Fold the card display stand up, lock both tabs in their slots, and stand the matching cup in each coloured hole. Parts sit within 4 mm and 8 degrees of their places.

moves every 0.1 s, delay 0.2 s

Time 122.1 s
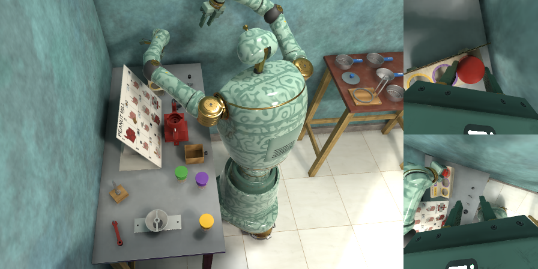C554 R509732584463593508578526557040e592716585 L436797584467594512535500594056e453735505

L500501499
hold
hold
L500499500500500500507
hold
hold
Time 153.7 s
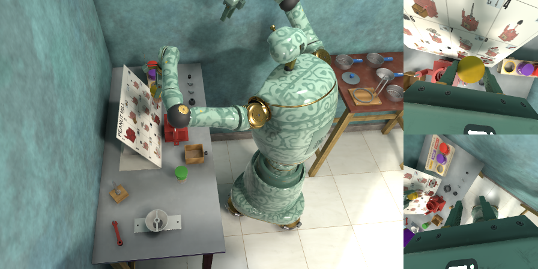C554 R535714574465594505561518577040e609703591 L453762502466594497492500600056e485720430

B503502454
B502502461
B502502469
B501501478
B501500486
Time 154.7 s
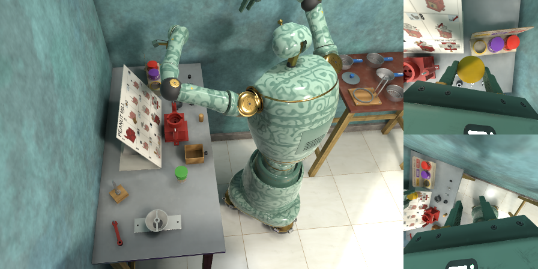C554 R556714589467594513576518562040e634703590 L461762537466594504514500599056e476720463

L494506504500502500500
L486515509500504500500
L478523516500507500500
L472528520500510500500
L471531520501511501500
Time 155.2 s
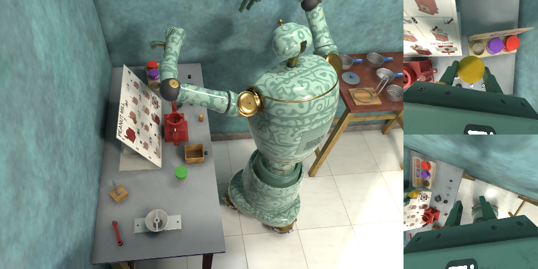C554 R556714589467594513576518562040e634703590 L456766540467594506518500598056e475722464

L473533518501510501500
L481529513501508500500
L489522508501505500500
L496512504
L499503501
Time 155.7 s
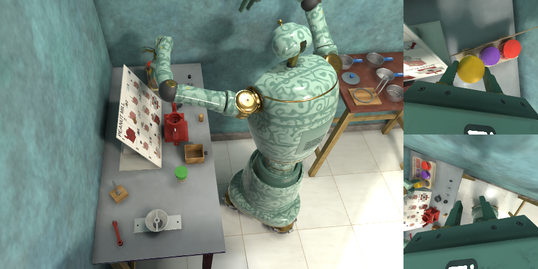C554 R556714590467594513576518562040e634703590 L443783549468594511534500594056e473731471

hold
hold
L501504500
L501508500499501500500
L501510499
L501510500500500499500
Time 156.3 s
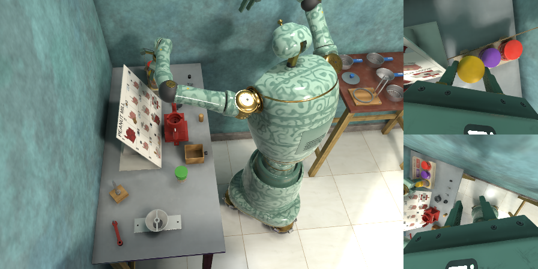C554 R556714589467594513576518562040e634703590 L443785550468594512535500594056e473733472

L500513500
L500515499500500500500
L500516499
L501516499
L501513500
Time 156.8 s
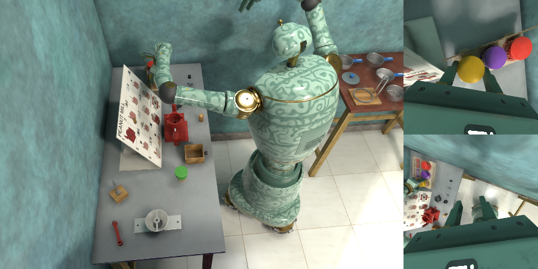C554 R556714589467594513576518562040e634703590 L443792550469594511535501594056e472735472

L501510500
L500505500
L500501499
hold
hold
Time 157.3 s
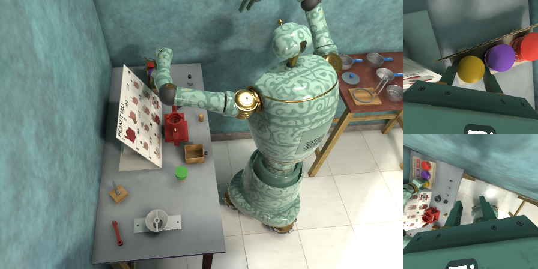C554 R556714589467594513576518562040e634703590 L443799550469594511535501594056e472738473

L501499500500500500507
hold
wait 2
L500498499
L500488499
L501477500500500500505e501489500
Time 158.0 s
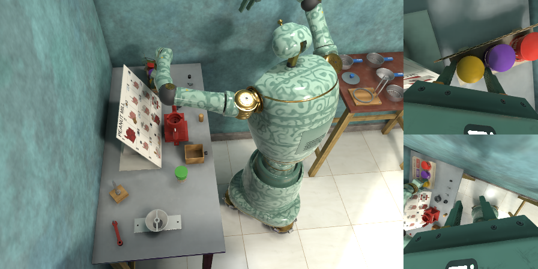C554 R556714589467594513576518562040e634703590 L443799550469594511535501594063e472738473

L505469501e502485500
L510466501500500500511
L519462503
L525461504500500500506
L524466505
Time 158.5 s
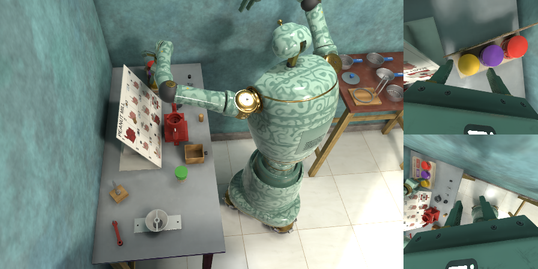C554 R556714589467594513576518562040e634702590 L445787550469594511535500593079e473732472

L518475503
L510486501
hold
hold
hold
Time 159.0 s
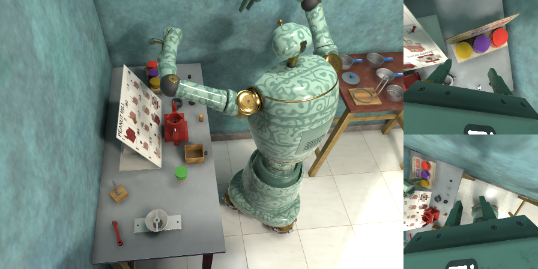C554 R557714589467594513576518562040e634703590 L455771552469594512535500593085e474725473

hold
hold
hold
hold
hold
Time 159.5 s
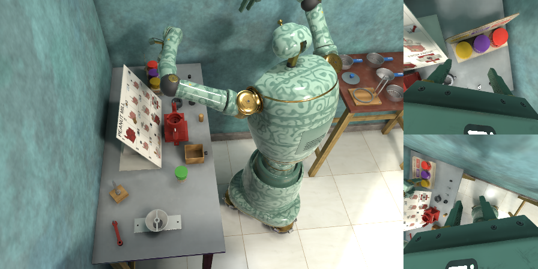C554 R556714589467594513576518562040e634703590 L455771552469594512535500594085e474725473

hold
hold
hold
hold
hold
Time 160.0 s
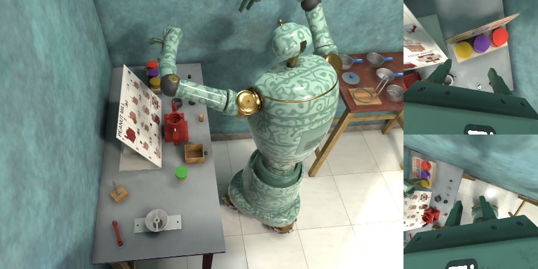C554 R556714589467594513576518562040e634703590 L455772552469594512535500594085e474725473

done
